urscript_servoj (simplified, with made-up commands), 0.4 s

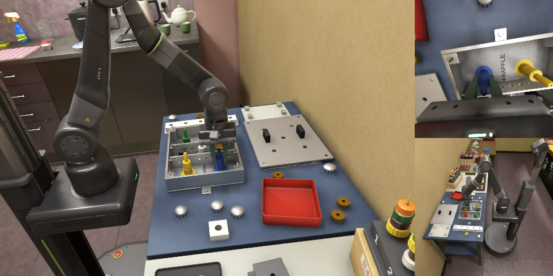R joints -7 34 103 0 43 -79, 472 -12 45, 0 0 -100, -100 7 0, 24. Torso joints 501. Base. Camera 438 -750 608, 0 84 -54, 99 -7 -10
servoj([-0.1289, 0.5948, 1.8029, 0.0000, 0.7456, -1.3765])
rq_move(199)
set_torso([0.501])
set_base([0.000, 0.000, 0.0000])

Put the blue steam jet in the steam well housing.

servoj([-0.1290, 0.6002, 1.8039, -0.0001, 0.7399, -1.3764])
rq_move(176)
